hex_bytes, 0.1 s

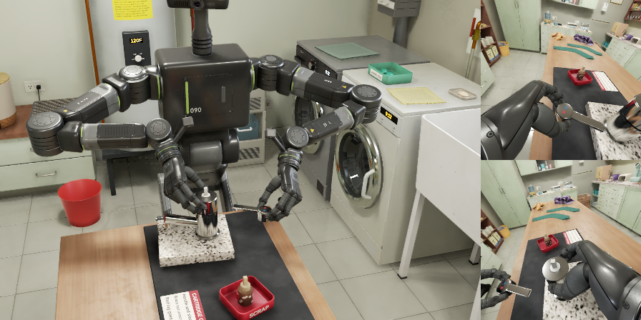R -94 707 1108, 69 70 -17, -22 -1 -98, 49, tips 18 13 125, 25 77 125, 6 76 125, -10 43 56, -22 42 51. L 71 753 1128, -62 71 -34, -49 0 87, 33, tips 15 -20 125, 24 -68 125, 6 -68 125, -10 -43 55, -22 -42 51. Base. Camera 850, 0 47 88, 100 0 0

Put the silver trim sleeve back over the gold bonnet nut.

7D57F5828800800800A508008008008008008008008008008008008008008008008028097FC800800800CEB800800800800800800800800800800800800800800800800800800
